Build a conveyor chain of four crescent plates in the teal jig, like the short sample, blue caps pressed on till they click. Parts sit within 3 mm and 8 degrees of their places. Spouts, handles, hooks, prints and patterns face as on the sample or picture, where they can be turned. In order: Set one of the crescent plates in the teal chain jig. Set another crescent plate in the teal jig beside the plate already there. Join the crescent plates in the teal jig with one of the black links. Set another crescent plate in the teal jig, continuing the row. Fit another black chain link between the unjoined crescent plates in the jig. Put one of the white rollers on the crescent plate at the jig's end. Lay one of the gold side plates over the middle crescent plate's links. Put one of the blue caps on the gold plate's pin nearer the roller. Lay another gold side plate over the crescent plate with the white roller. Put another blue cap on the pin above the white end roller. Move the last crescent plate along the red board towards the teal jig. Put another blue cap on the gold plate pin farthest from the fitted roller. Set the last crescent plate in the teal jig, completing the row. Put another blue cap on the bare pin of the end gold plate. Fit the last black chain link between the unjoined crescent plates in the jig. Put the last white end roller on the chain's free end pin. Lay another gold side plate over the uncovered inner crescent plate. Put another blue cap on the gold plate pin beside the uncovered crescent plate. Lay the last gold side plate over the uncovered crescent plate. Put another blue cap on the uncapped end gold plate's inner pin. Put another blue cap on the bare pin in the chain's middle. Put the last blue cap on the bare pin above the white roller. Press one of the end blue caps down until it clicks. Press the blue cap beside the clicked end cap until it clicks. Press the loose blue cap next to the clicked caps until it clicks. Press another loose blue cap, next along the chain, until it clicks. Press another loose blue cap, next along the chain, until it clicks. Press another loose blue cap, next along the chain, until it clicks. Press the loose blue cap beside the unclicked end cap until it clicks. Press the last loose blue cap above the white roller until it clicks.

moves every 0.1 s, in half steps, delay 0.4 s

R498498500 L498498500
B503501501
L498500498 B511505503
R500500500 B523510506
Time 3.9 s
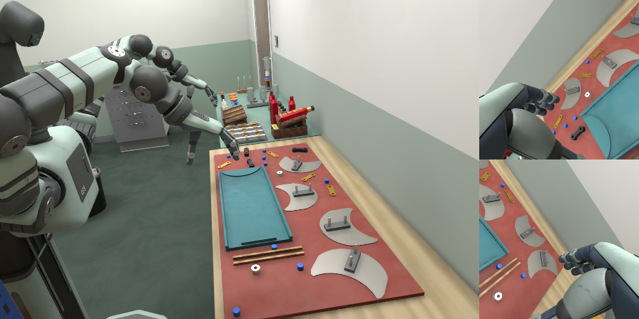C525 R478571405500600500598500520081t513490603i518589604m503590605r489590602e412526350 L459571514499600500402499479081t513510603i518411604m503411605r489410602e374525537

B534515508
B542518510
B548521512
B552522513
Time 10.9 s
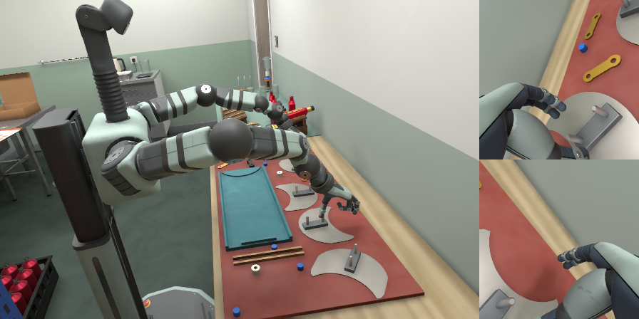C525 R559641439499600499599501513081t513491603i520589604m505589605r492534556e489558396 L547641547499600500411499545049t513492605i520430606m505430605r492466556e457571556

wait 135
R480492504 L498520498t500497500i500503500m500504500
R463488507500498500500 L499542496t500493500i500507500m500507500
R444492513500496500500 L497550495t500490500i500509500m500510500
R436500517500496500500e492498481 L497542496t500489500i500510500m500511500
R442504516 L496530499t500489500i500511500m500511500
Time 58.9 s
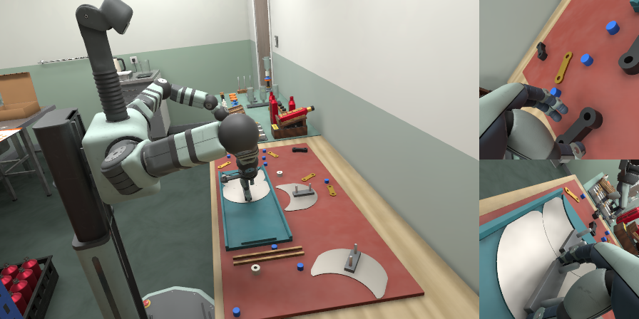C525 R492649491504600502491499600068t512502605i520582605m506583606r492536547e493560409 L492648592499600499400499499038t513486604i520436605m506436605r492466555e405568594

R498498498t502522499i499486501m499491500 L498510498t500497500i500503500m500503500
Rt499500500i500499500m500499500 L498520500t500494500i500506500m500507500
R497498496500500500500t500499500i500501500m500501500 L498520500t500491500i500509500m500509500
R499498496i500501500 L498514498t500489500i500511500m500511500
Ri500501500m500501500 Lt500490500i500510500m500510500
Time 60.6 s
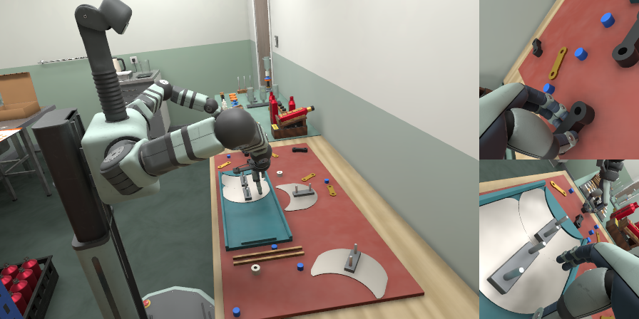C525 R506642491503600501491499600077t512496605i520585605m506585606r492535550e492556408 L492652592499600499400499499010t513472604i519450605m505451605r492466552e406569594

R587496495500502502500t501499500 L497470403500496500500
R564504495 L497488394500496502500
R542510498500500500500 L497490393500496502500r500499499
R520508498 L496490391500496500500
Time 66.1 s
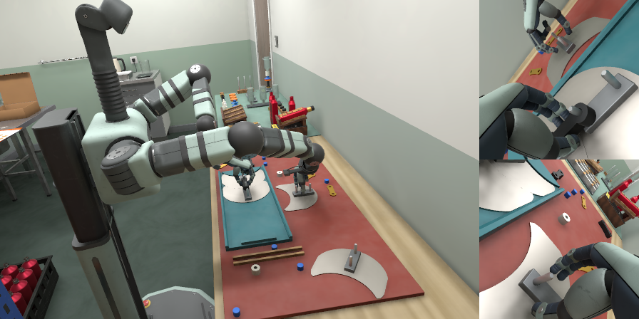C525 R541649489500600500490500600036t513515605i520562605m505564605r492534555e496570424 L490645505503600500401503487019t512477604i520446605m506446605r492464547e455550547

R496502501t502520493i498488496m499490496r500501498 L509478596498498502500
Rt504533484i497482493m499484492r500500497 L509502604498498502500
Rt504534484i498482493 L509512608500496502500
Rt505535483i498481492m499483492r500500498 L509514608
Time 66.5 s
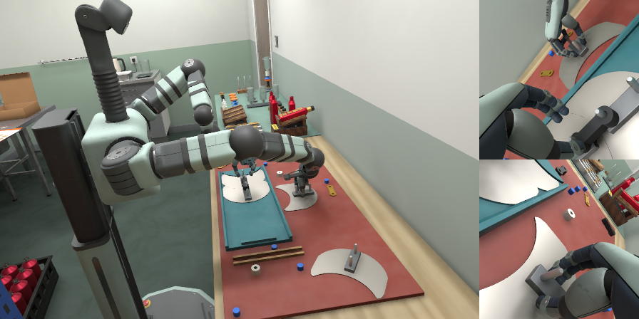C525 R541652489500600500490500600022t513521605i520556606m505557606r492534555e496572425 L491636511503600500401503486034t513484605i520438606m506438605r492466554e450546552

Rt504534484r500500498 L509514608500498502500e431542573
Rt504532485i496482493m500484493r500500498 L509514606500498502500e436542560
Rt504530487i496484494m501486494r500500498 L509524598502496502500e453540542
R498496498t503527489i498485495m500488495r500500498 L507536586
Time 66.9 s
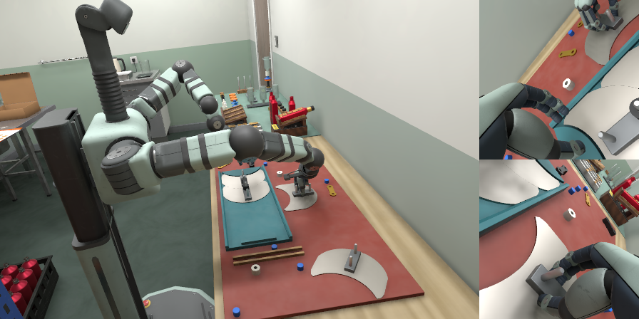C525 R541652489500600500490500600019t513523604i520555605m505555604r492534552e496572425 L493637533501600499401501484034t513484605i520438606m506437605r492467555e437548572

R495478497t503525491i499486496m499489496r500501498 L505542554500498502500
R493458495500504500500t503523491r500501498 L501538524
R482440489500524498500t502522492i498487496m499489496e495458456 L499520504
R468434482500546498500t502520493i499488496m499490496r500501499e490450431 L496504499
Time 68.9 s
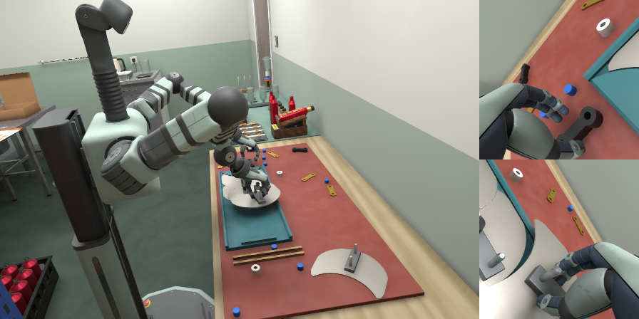C525 R501639472499600500594501534020t513522604i519555606m505555605r492536547e488546416 L496648560499600500402499481034t513484605i520438606m506437605r492467555e422562587

Rt501520494i499489496m499492497
hold
hold
Rt502519494
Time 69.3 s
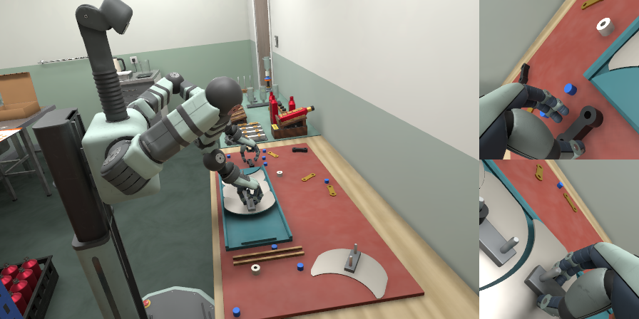C525 R495644469500600500599500511020t513522604i519554606m505555605r492536547e485544434 L496648560499600499402499481034t513484605i520438606m506437605r492467555e422562587

R498500498502502500500i499490497
R499508494506504501500
R499512494506502501500
R499514494504500499500
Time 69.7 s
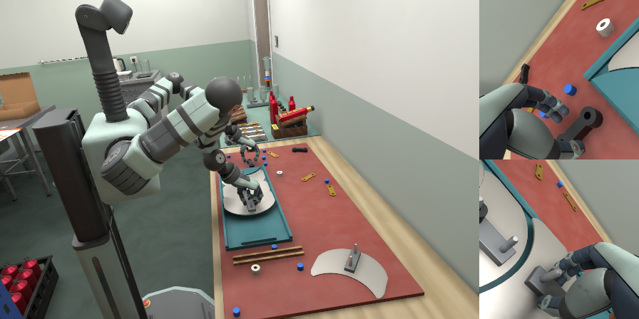C525 R495644468499600500599501511020t512522605i520554605m505555605r492536547e485544434 L496648560499600500402499481034t513484605i520438606m506437605r492467555e422562587

R498510498
R496504503
R497500505
R496498503
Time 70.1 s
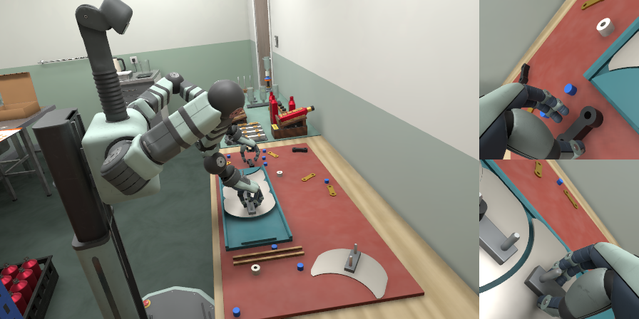C525 R495646468499600503600501509020t512522605i520554605m505555605r492536547e487546433 L496648560499600499402499481034t513484605i520438606m506437605r492467555e422562587

R498496500
hold
R498496498
hold
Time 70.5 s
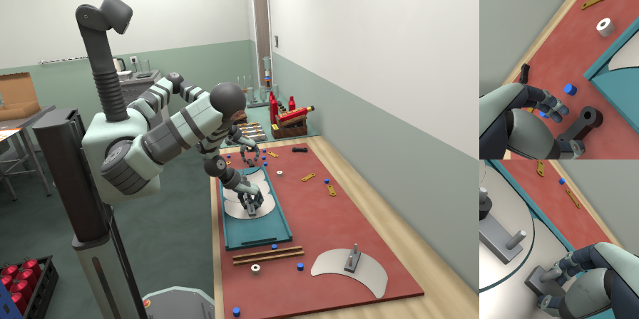C525 R495648469500600503600500509020t512522605i520554605m505555605r492536547e487548435 L496648560499600499402499481034t513484605i520438606m506437605r492467555e422562587

hold
R498498498t501509498i499495499m500496499 L497510496502500500500t500495500i500504500m500504500
Rt500501500i500499500m500499500 L497520496t500491500i500508500m500507500
Rt500499500i500501500m500501500 L500520498t500488500i500510500m500510500
L500512498t500494500i500506500m500511500
Rt500500499i500501500m500501500 Lt500494500i500506500m500506500
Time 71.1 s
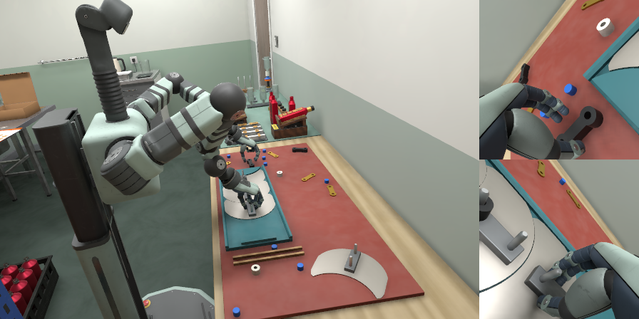C525 R495648469500600503600500509020t512522605i520554605m505555605r492536547e487548435 L496648560499600499402499481034t513484605i520438606m506437605r492467555e422562587

Rt500499500i500501500m500501500 L498502498t500497499i500502499m500501499
R498498498t500496500i500505500m500505500 Lt500490497i499504499m499502498r500500499
R498492498t500493500i500508500m500508500r500499504 Lt501485495i499506498m499506497r500500498
R500476498t501495500m500506500r500498505 L500498498t502483493i499509497m499508496r500500497
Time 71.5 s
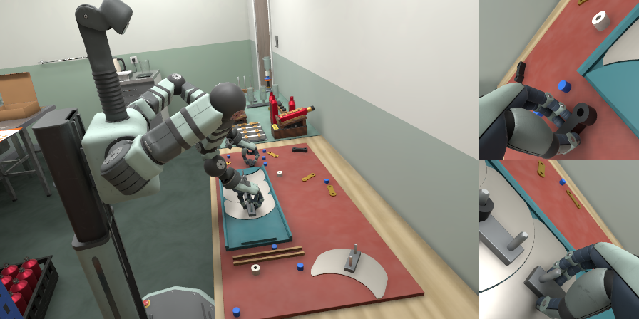C525 R495648469500600503600500509024t512520605i520556606m505556606r492536547e487548435 L496652560499600500402499481014t513474605i520447606m506447606r492467555e423563587

R504458497r500498506 L500494498t502484494
R517440503500502500500r500499505 L499474496t502484494i498509497m500508497r500500498
R538432509498504500500 L498450492r500500498
R563450518498504500500 L497430474r500500498
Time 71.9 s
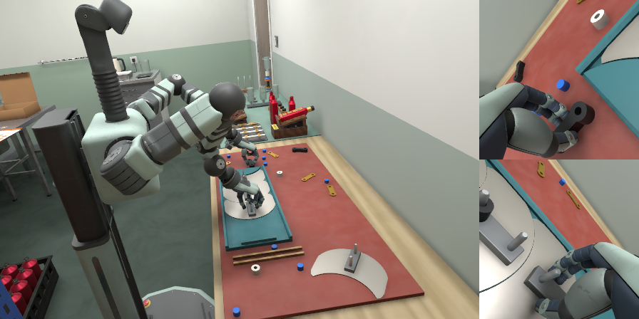C525 R495648469500600503600500509032t512517605i520561606m505561606r492535548e487548435 L496652560499600500402499481010t512471605i520448605m505449605r492466554e423564587

R582478524498504500500t500501500 L496424452500502500500
R593494528498504500500e517528495 L496444421r500500498e531460469
R598500529498506500500 L496470401500502500500e555468456
R593502528 L494486391500502500500e568470443
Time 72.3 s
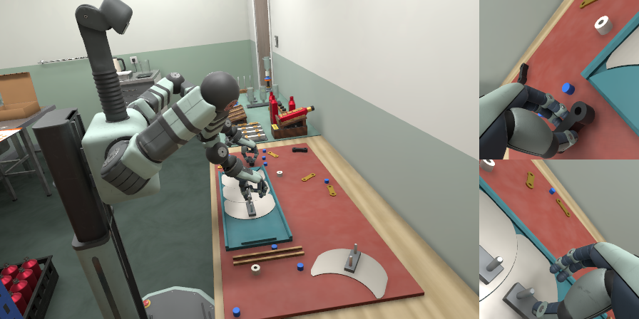C525 R499636470500600503600500508038t513514605i520564606m505564606r492533555e483539428 L496647560499600500402499481009t513471604i520449605m505449605r492466551e422561587

R591502529500504498500 L494490387500504500500r500499499e574468430
R587500527500504498500 L492492387e574472420
R578500525500504498500 L494492387500502502500e570476413
R561500518 L494492389500502502500
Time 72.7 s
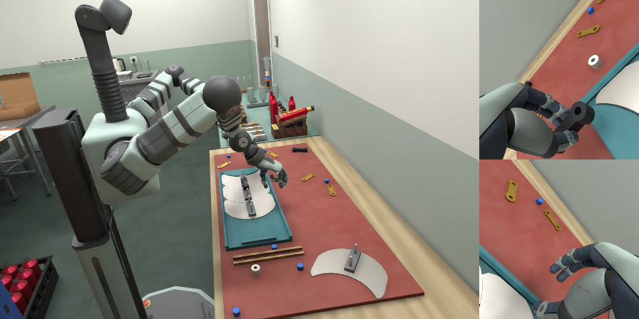C525 R518634476499600501600501504037t513515605i520564606m505564606r492534555e486543426 L495636545499600500402499483009t513471604i520449605m505449605r492466549e428552581

R541500512500502500500 L494492387500502500500r500499499
R519498504 L494490387500502498500
L494492389500502500500
L493492393500504500500
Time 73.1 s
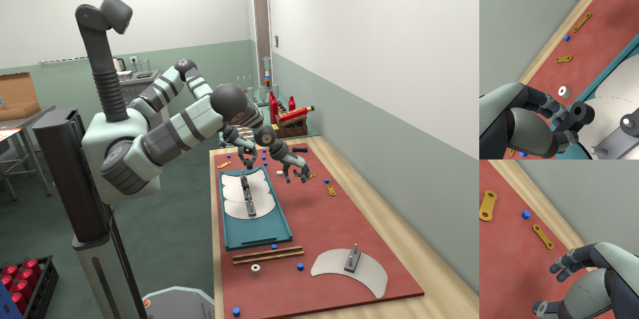C525 R537634482499600500600501502037t513515605i520564606m505564606r492534555e488549432 L494634522499600500401499485009t513471604i520449605m505449605r492466548e442546564

L493494402e524504416
L495498425
L496502450
L497502476
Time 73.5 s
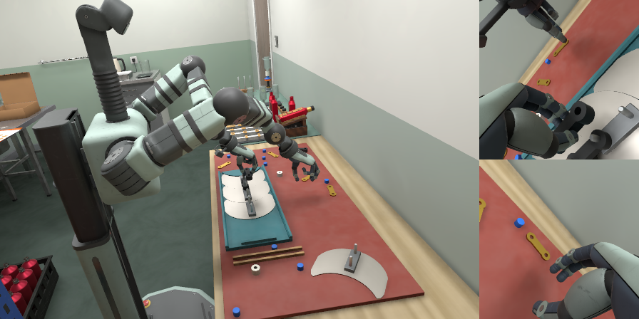C525 R543634483499600500600501501037t513515605i520564606m505564606r492534555e489551435 L493633498499600501401499486009t513471604i520449605m505449605r492465547e452542541

L496500493
hold
hold
hold
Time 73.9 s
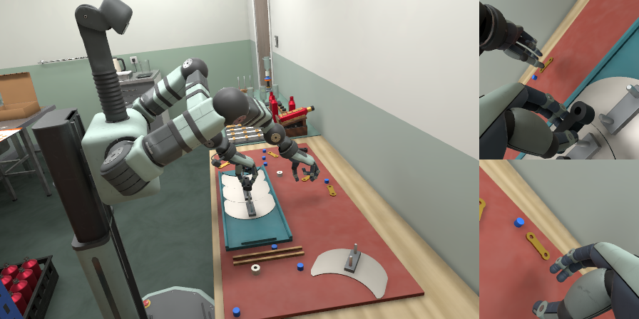C525 R543634483499600500600501501037t513515605i520564606m505564606r492534555e489551435 L493633481499600501401499487009t513471604i520449605m505449605r492465547e456542526

hold
Rt500499500i499501500m500500499
Rt500494501i498507501m500491495
Rt500485501i496516501m499481483
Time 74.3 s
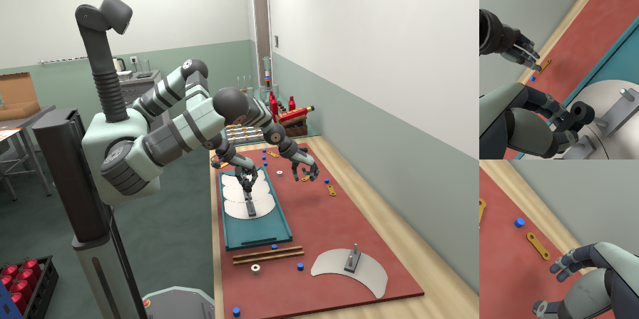C525 R543634483499600500600501501037t513515605i520564606m505564606r492534555e489551435 L492633480499600501401499488009t513471604i520449605m505449605r492465547e456543525

Rt500479499i496521498m500475468
Rt500481498i495516497m501483465
Ri496508497
hold
Rm500500496
hold
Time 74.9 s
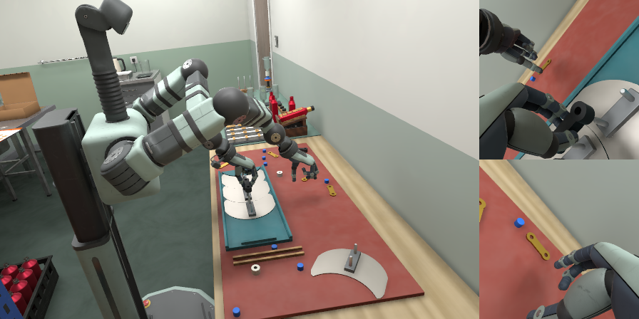C525 R543634483499600500600501501049t513501606i517581607m504544587r492534555e489551435 L492633480499600501401499488009t513471604i520449605m505449605r492465547e456542525

hold
hold
hold
hold
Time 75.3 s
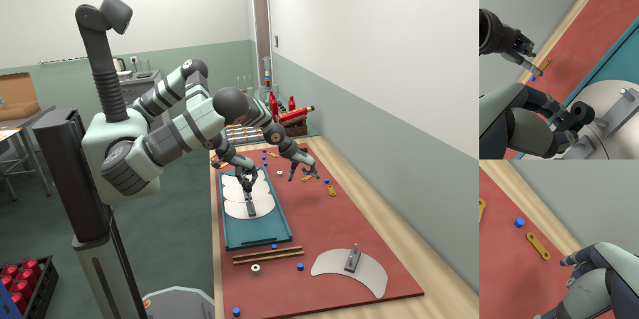C525 R543634483499600500600501501060t513490603i513587605m505537563r492534555e489551435 L493633480499600501401499488009t513471604i520449605m505449605r492465547e456542525

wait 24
Re494494511
Re486482523
R496498503e480476531
Re476476535
R498500500e476478535
R504500501t500507501i500497501e480486535 L498502500500502500500
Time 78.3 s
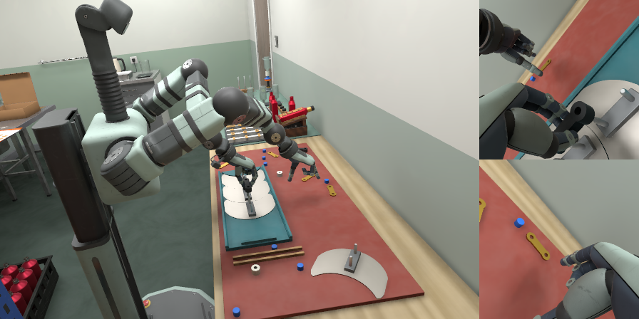C525 R543634483499600500600501501060t513489603i513588604m505537562r492534555e488550435 L493633480499600501401499488009t513471604i520449605m505449605r492465547e456543525

R522500506500502498500t500510499i500494501 L498512500500504498500
R542508514t500512494i500491497 L496518503499506496500
R564532522500504500500t500511489i500490492 L496518501
R578550525500504500500t500511488i500492488 L498514500
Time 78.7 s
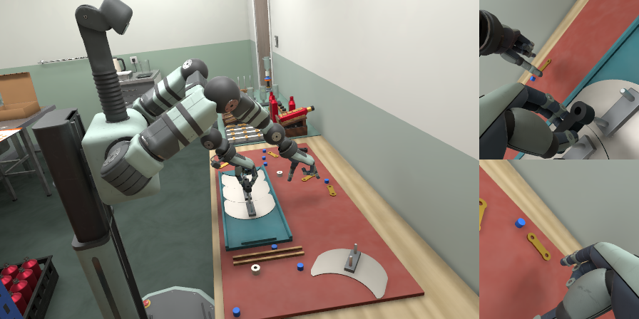C525 R543634484499600500600501501060t513489603i513588604m505537562r492534555e483544442 L492633480499600501401499488009t513471604i520449605m505449605r492465547e456542525

R578556523500504500500t500510492i500494488 L500508500
R571552520500504500500t500506496i500493493
R553542518500504498500i500496497 L496498499
R531530514t500503499i500496499
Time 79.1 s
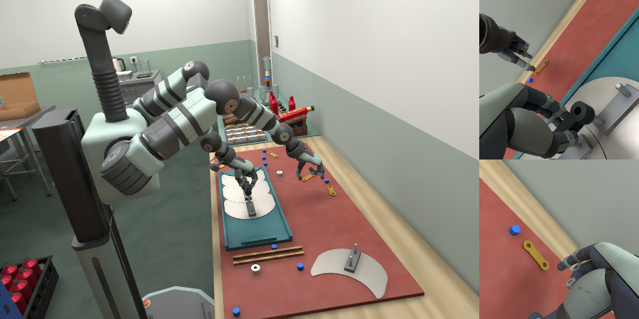C525 R552637486500600499600500499040t513504598i513576603m505537562r492534555e484550448 L492636481501600500400501491009t513471604i520449605m505449605r492465547e457544525

R514514507t500501500i500499500e489560516
R502502500502500498500t500503500i500497500m500500499e499520504 Lt501484495i499510497r500499500
Rt500499500i500499500m500499500e502506498
Rt500499500i500499500
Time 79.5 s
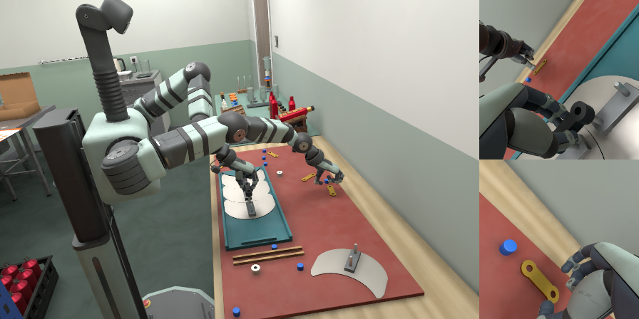C525 R568649491499600498600501496027t513513591i513567592m505537562r492534555e486575458 L493637481501600500400501491009t513471604i520449605m505449605r492465547e458545525

Rt501503500i501496499m500500499r500500499
Rt500499500i500499500m500501500r500500501
Rt500501500i500499500
R493496497t500504499i500496499m500500499r500500499
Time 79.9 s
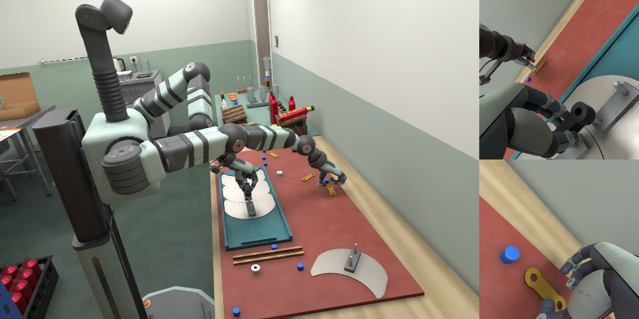C525 R570651492500600499600500496024t513515590i513565591m505537562r492534555e485582460 L492637481501600500400501491009t512472605i520450605m505449605r492464547e457545525

Rt500499500i500499500m500499500r500501500 Lt502485494i498508497m499507497
Rt500499500i500501500
Rt500499501m500500501r500500501
Lt503484494
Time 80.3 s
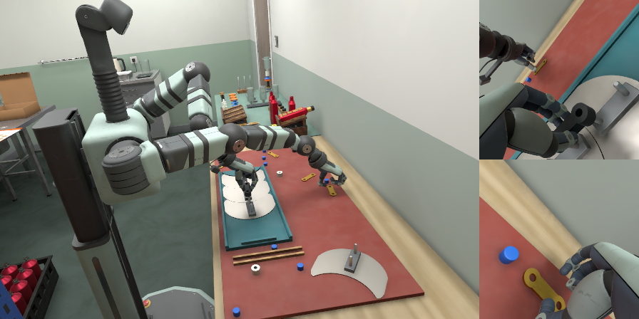C525 R570651492500600499600500496023t513515590i514563591m505537562r492534556e485582460 L492637481501600500400501491009t512472605i520450605m506449605r492464547e457545525

hold
L498500498500498500500
L498500498500492500500
L500500498500492500500
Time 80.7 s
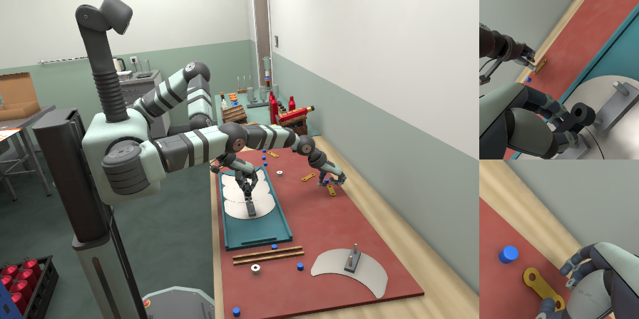C525 R570650492500600499600500496022t513515590i514562591m505536562r492534556e485581459 L492637481501600500400501491010t512472604i519450605m505449605r492464547e457545525

hold
L498498500500498498500
hold
hold
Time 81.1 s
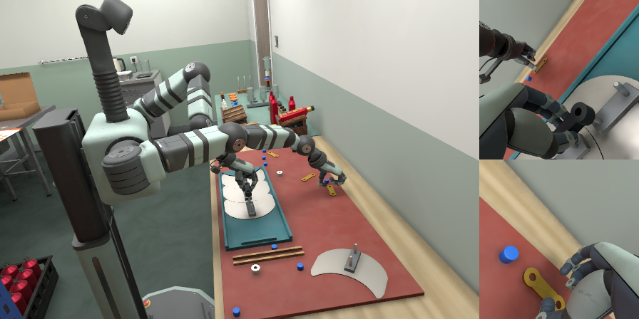C525 R570651492500600499600500496021t513516591i514563591m505537562r492534556e485581459 L492637481501600500401501488009t512472604i519450605m505449605r492464547e458545524

hold
L498504498500502500500
L498512498
L498524500
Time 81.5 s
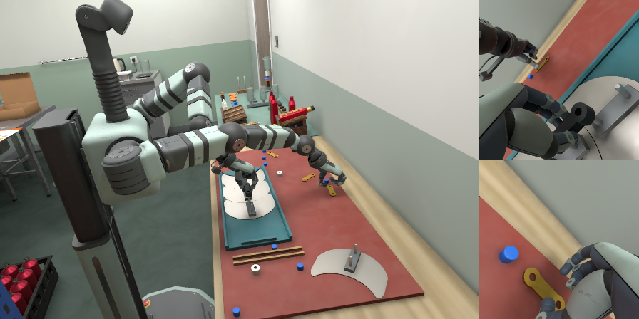C525 R570651492500600499600500496021t513516591i514563591m505537562r492534556e485581459 L493637480501600500401501486009t512472604i519450605m505449605r492464547e458545523

L500530498
L498530498
L498526498
hold
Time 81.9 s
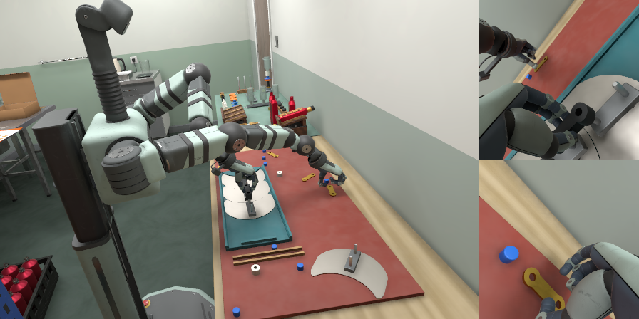C525 R570651492500600499600500496021t513516591i514563591m505537562r492534556e485581459 L493639480501600500401501487009t512472604i519450605m505449605r492464547e458546523

L498504498
hold
hold
Lt501492498i500505499m500504499
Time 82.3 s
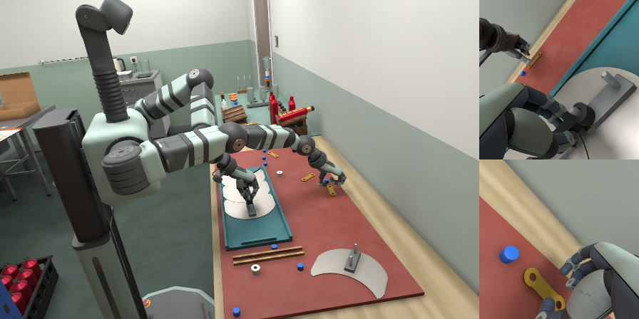C525 R570651492500600499600500496021t513516591i514563591m505537562r492534556e485581459 L493645480501600500401501487009t512472604i519450605m505449605r492464547e460550521

Lt501500500i500501500m500501500
Lt500501500i500499500m500499500
hold
Lt500500499i500499500m500499500
Lt500501500i500499500m500499500
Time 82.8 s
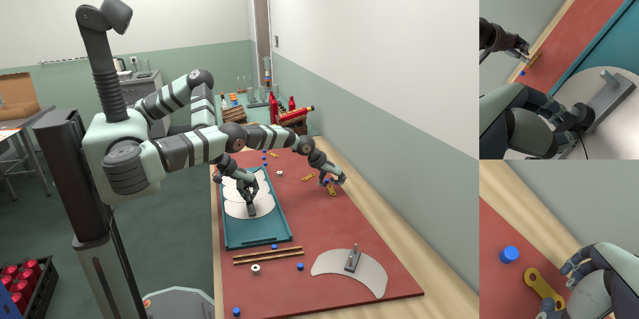C525 R570651492500600499600500496021t513516591i514563591m505537562r492534556e485581459 L493646480501600500401501487010t512472604i520450605m505449605r492464547e460551521

L498498500t501505500i499494500m500495500
L498492500t501508500i500492500m500492500r500501504
L500470502t501510500i500489500m500489500r500502505
L504450511t500510500i501490500m500490500r500502506
L520446537t500507500r500501504e483472558
